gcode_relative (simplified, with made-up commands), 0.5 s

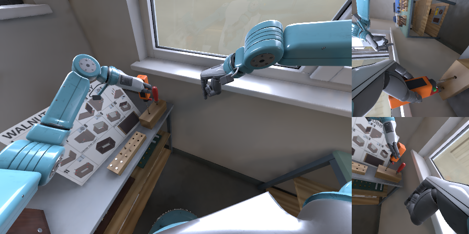R 469 -232 1052, 0 0 -100, 97 26 0, 0, tips 21 44 80, 17 47 124, 6 43 74. L 636 -4 1013, 61 -35 -71, 48 88 -2, 37, tips 14 -16 127, 21 -68 129, 3 -68 131. Base. Head -16 48. Camera 156 -22 1332, 64 -18 -74, -27 -96 0

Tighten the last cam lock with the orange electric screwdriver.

T2 G91 G1 X0.8 Y0.4 Z7.3 A0.0 B0.0 C0.0 S21.7
